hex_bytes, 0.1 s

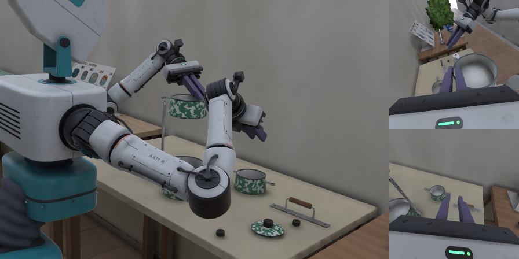R 203 331 1249, 50 57 65, 79 0 -61, 25. L 46 268 1427, 53 53 -66, -82 11 -56, 9. Base. Camera 588, 1 25 97, 100 -6 0

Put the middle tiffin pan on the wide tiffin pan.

800800800800800800CEE7E67FE81E800800800FF1800800800
